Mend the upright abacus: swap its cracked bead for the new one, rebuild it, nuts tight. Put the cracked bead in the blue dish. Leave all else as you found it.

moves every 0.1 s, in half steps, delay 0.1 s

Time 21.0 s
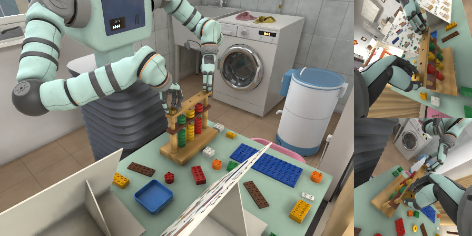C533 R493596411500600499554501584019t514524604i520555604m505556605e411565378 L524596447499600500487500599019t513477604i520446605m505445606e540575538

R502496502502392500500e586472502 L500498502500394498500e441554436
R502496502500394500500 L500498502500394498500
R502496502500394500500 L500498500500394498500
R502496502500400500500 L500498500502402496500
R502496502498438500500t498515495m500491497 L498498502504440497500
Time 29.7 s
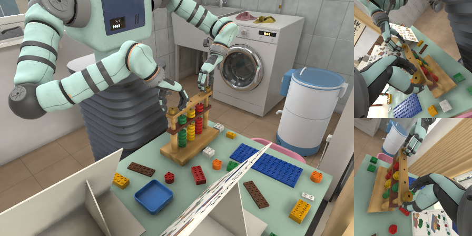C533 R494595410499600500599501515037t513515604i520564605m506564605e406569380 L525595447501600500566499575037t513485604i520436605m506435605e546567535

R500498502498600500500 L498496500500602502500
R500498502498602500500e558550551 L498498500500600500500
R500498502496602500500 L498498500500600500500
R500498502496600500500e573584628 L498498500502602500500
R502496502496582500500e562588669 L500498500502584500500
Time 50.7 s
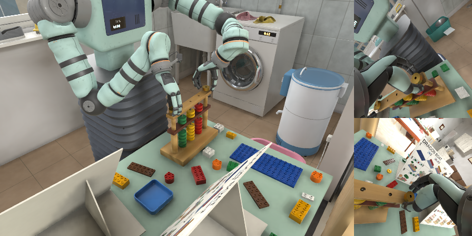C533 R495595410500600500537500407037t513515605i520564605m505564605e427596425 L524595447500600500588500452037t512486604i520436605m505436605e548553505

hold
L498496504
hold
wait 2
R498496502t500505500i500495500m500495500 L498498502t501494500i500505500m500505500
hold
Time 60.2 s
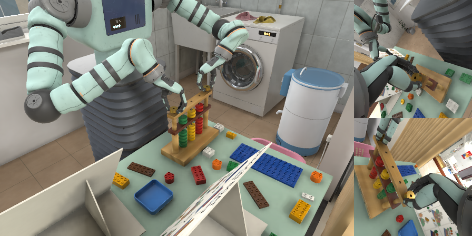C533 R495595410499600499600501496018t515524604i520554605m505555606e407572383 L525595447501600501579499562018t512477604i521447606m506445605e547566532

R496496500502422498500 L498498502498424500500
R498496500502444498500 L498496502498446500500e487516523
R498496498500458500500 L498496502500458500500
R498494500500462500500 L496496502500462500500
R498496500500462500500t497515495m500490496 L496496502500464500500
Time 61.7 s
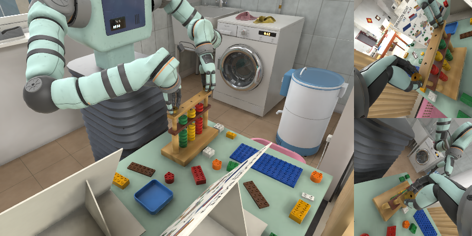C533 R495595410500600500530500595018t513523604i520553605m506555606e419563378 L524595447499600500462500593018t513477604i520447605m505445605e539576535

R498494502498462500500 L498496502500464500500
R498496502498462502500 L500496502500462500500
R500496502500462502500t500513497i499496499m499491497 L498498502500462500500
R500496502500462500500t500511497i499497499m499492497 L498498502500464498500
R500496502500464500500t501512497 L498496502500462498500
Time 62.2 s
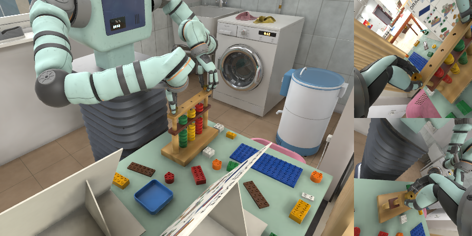C533 R495595410500600500494500600018t511523604i520553605m506555606e428559378 L524595447499600500431500573018t514477605i520447605m505446605e533582528

R500496504498464500500t501514497i499495499m500491497 L498496502500462500500
R500496504498462500500t501516495i499494498m500490496e531492508 L498496502500462500500t501483495m500506499
R500496502500462500500 L498496502500462498500
R500496502500464500500t500517495 L498498502500464498500
R498492504498474500500 L498494502500474500500
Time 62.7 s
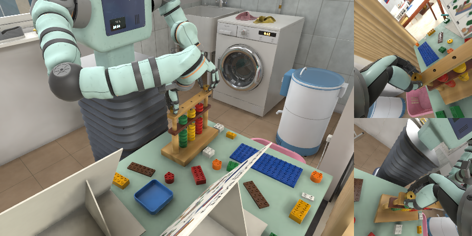C533 R495595410500600500459500591018t513523604i520553605m505555606e436555379 L525595447500600500410500543018t513477604i520447605m506445605e517592518

R498488504498488500500t500514496i500495499m500491497 L498490502500488500500
R500486504t499511497i500497499m500493498 L498486502
R500482502 L498482502
R498484502m500492497 L498486504
Rt500511497
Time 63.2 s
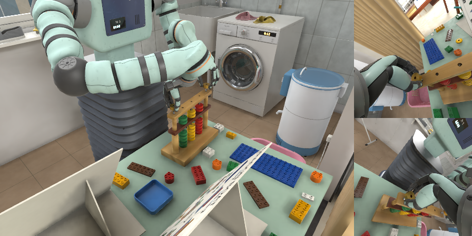C533 R495592410500600500448500585019t512523604i520553605m505555606e439552378 L524592447499600500405499532018t513477604i520447605m506445606e502596512

L500496502500500498500
hold
hold
hold
R498484502 L504484498500504500500
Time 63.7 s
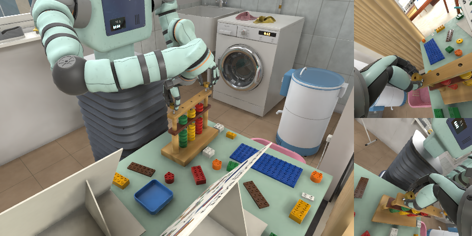C533 R495592410500600500448500585019t512523604i520553605m506555606e439552378 L524592447500600500405500532018t513477604i520447605m506445606e502596512

R498476502500502500500 L515476494500508500500
R500482502500516500500 L532482486500518500500
R502492502500534500500 L551492478500530500500e608462525
R500496502500560500500t501511497 L561496475500536500500e628446538
R500496502500584500500 L566496474500536500500
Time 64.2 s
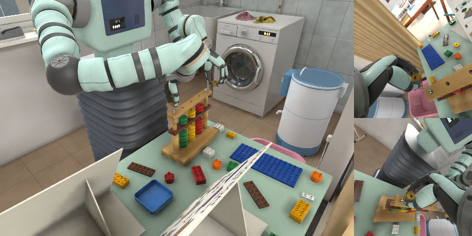C533 R495589410500600499473501596019t512523604i520553605m506555606e433552376 L535589442500600501414500551018t513477604i520447605m506445606e521588514

R498496502500594500500t502513497i499496499m499491497e428538493 L564498473498536502500
R496496502502594498500t502515496i499495499m499490496 L560496473498538502500
R496498502502594498500t501516495i499494498 L553502474498538500500
R498498502500596500500m500490496 L547508476498538500500
R498498502500596500500e443516501 L541516479498538500500
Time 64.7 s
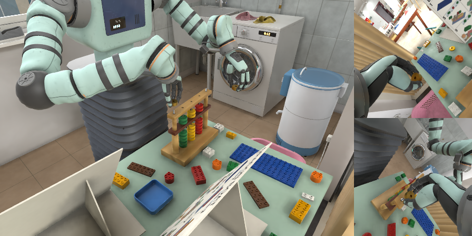C533 R495589410499600500560501580018t514523604i520553605m505555606e414559375 L551590434500600501438499578018t513477604i520447605m506445606e538575520

R500498502500596498500 L532526482498536500500
R500498504500596498500e469516506 L522532485498536500500
R496496502500590498500 L512534485498538500500
R488498484500562498500 L503540488498538500500
R480502465498534498500 L497546490498536500500
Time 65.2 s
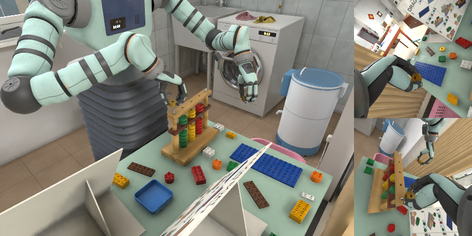C533 R494589409500600500599500516018t514523604i520553605m505555606e407562376 L556599429500600501465499594018t513477604i520447605m506445606e540573522

R473510454498528500500t499513496i499495498m499491496 L489552491498536500500
R470522452500532500500t499511497i499497499m500492497 L481556492500536502500
R472534462500532500500m500492497e462522517 L477560493500536502500
R477544475498532500500t500513497i499496499 L474562495498538500500
R485552488498534500500t500515496i499495499m499491496 L474564495500536500500
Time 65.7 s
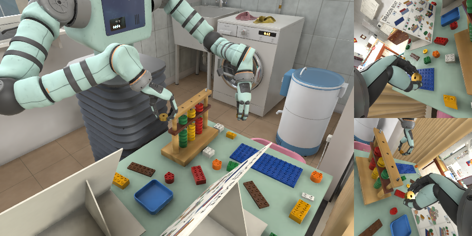C533 R487596398500600501599500486019t513523604i520553605m506555606e396564377 L552615426500600500500500600018t513477604i520447605m506445606e538576521

R490562497500534500500t500516495i499494498m499490496 L476564495500536500500
R495572507500534502500 L474562495498536500500
R498578516498534502500 L476562495500534500500
R500582520498534500500 L484566498500522500500
R499586524498532500500 L492566501500510498500
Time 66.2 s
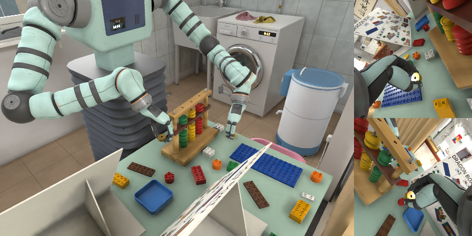C533 R486616398500600500589501454018t513523604i520553604m505555606e393577388 L546634424499600500533500594018t513477604i520447605m506445606e533578514

R499586524498530500500 L496550502
R500582520500528500500 L498530502
R500574514500518500500 L500514502
R501566508
R500548504e503502504
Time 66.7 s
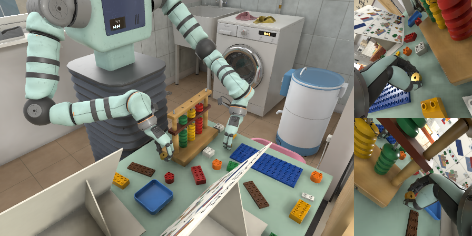C533 R486639402499600501576501435018t513523604i520553604m505555606e394590403 L545645424500600500535500594018t513477604i520447605m506445606e529580509

R500528502e502498498
R500512502
Rt499511497i499497499m500492497
hold
Rt498511497
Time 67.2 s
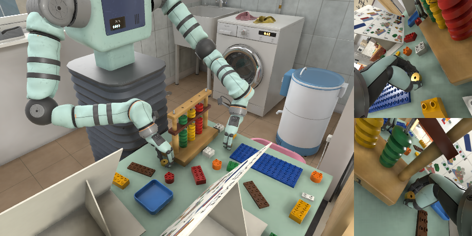C533 R486645402500600500576500435019t513523604i520553604m505555606e395590404 L545645424500600501535499594018t513477604i520447605m506445606e529580509

hold
hold
R500496500
hold
R500498500
hold
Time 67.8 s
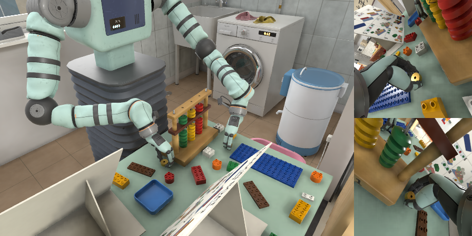C533 R486645402500600500576501435019t512523604i520553604m505555606e395590404 L545645424500600501535499594018t513477604i520447605m506445606e529580509

hold
Rt500508498i500497500m500494498 Lt501487496i499508498m499505498
Rt500503499i500499500m500498499 Lt500496499i500503499m500502499
Rt500499500i500501500m500501500 Lt500501500i500499500m500499500
Rt500499500i500502500m500501500 Lt500501500
Rt500498500i500502500m500502500 Lt500501500i499498500m500498500
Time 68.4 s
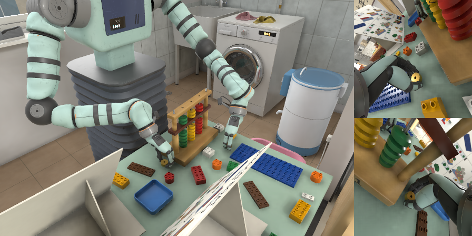C533 R486645402500600500576501435022t512521604i520555605m505556606e395590404 L545645424500600501535499594022t513479605i521445606m506444606e529580509

Rt500498500i500503500m500502500 Lt500502500i500498500m500497500
Rt500495500i500506500m500507500 Lt500505500i500493500m500493500
Rt500490500i500512500m500511499 Lt500510500i500488500m500489500
Lt500509500i500489500m500490500
Lm500492500
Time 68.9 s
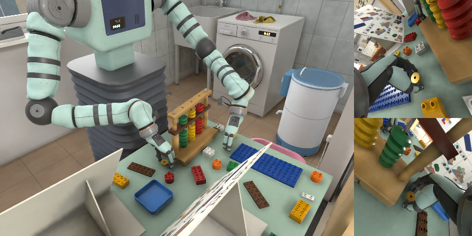C533 R486645402500600500576501435038t512514605i520564605m505565606e395590404 L545645424500600501535499594037t513486605i520436606m506436606e529580509

Ri500503500m501502500
Rt501499500 Lm500499500
hold
R500496502
R500494502 L500494502
R500488502 L500486502
R498476502 L498476502
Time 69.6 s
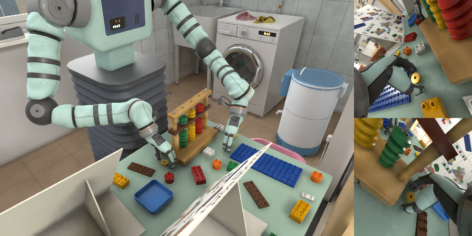C533 R486644402500600500576501435046t513510604i520568605m506569605e395590404 L545645424500600501535499594046t513490605i520432606m506431606e529580509

R500450500 L498458504
R502424498500500498500 L499444508498498502500
R511408495e512490481 L499448522497488508500
R517398492502498498500e525488475 L499458538497476512500
R521394490504498497500e531490478 L500464548496470514500
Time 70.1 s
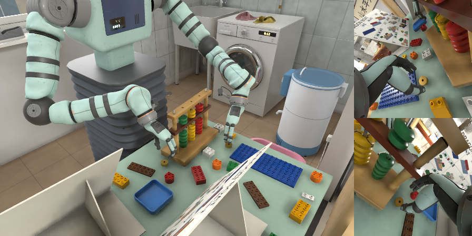C533 R488626401501600501576500435046t513510604i520568605m506569605e397588400 L545633427497600499529502596046t513490605i520432606m506431606e533580520

R521394490e539490481 L499464554496466516500
R519396492502498498500e547488479 L499464554496466518500
R519398492504498497500e551486480 L499464554494466517500
R522416505e554488486 L496464552496466518500
R525436523502498498500 L492460547496466518500
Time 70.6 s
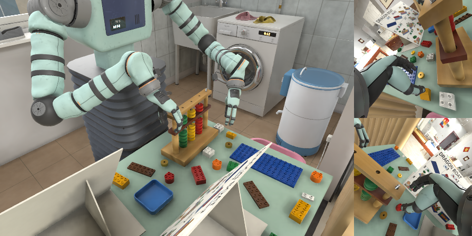C533 R493598399504600505577500436046t513510604i520568605m506569605e409585396 L545623442484598491496508600046t513490605i520432606m506431606e532582540

R530460548504498498500 L489458543496466516500e481508554
R538480571504500497500 L485456537496466516500
R542492586502500496500 L482456530494466517500
R541496590502498496500 L477456521494468517500
R533498577 L476458515496468516500
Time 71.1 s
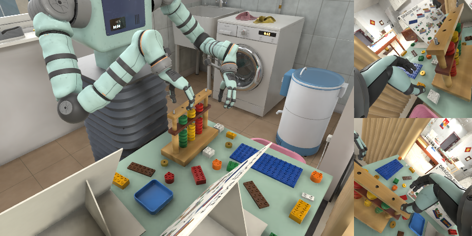C533 R503591414506600508578500437046t513510604i520568605m506569605e423587402 L542613451474595481465509593046t513490605i520432606m506431606e528584551

R523498557502498498500 L474458511496466516500
R511498529 L471458505496466516500
R501496508502500498500 L468456500496466516500
L466454498496468516500e470522484
L466454496496468516500e470524478
